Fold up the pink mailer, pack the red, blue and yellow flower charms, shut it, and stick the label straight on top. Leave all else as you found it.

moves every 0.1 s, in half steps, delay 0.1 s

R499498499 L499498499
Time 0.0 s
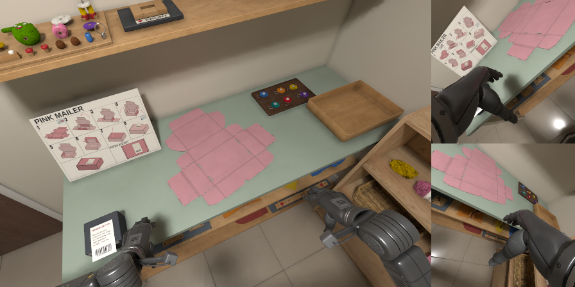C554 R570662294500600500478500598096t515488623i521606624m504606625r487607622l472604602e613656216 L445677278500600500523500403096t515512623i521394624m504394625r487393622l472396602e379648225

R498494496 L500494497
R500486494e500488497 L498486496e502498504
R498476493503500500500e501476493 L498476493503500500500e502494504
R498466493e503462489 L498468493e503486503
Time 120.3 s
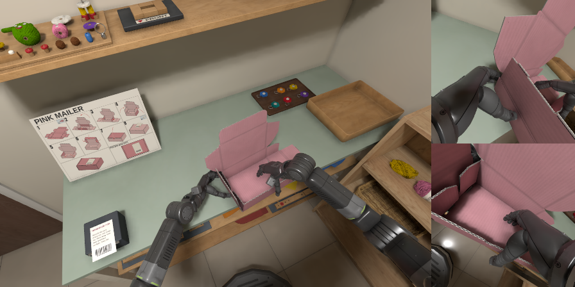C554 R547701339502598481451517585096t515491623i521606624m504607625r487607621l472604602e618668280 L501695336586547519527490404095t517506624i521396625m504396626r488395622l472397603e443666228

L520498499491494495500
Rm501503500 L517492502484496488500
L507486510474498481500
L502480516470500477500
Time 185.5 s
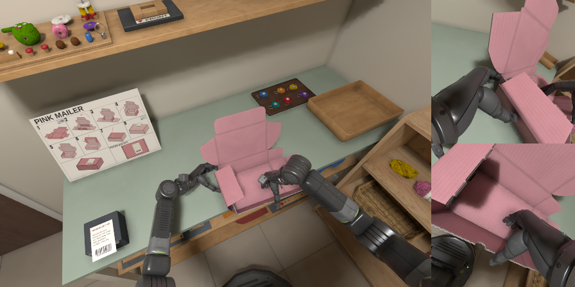C554 R547700327502592461472538588092t514491624i521600626m505597625r488596622l473597606e613670279 L496695343588547496497497400095t516509623i521403626m504396625r487395621l472397603e455665244

Li500505501
hold
Lt502498500i500506501
hold
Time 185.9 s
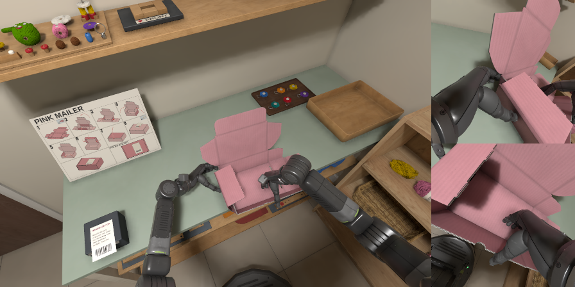C554 R547700327502592461472538588092t514491624i521600626m505596625r488596622l473597606e613670279 L496695343588547496497497400094t517509623i521404627m504396625r487395621l472397603e455665244

Lt501498500
Li499506501
hold
Lt501498501
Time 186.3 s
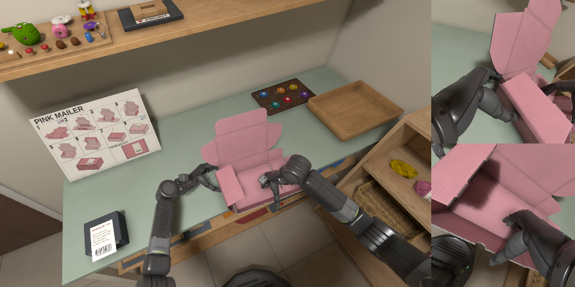C554 R547700327502592461472538588093t514491624i521600626m505596625r488596622l473597606e613670279 L496695343588547496497497400092t516508623i521405627m504396625r487395621l472397603e455665244

Li500505501
hold
Lt501498500i500504501
Li500503500
hold
Li501502500
hold
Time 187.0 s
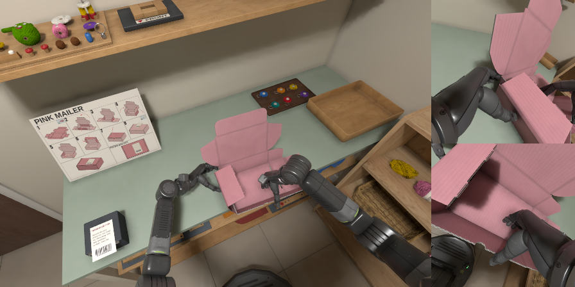C554 R547700327502592461472538588093t514491624i521600626m505596625r488596622l473597606e613670279 L496695343588547496497497400092t516508623i520405627m504396625r487395621l472397603e455665244

hold
Li500503501
hold
Li500505501
Lt500498500i500504500
Li500503500
Lt500499500
hold
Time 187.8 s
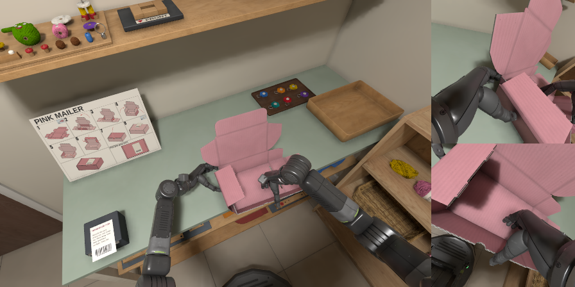C554 R547700327502592461472538588093t514491624i521600626m505596625r488596622l473597606e613670279 L496695343588547496497497400091t515507623i521405627m504396625r487395621l472397603e455665244

Lt501500500i500503501
hold
Li500504501
hold
hold
Li500503500
Li500502500
hold
Li500504501
hold
Lt502499500i500504501
Li500502500
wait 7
Lt502500500i500503501
hold
Li500504501
Lt503499500
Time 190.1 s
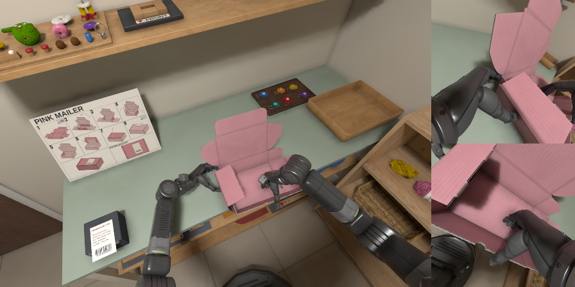C554 R547700327502592461472538588093t514491624i521600626m505596625r488596622l473597606e613670279 L496695343588547496497497400091t516507623i521405627m504396625r487395621l472397603e455665244

Li500503500
hold
Li500502500
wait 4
Li500503501
R503508497496500499500t501507502i500499500m499501501 L503498497
R501506501487500496500t501508502 L507498493497496500500i500504501
R500506508480498492500t501510502i500497500m499499500r500498500l500498501 L511498488496492499500
R499506510476498491500 L514498485494492500500
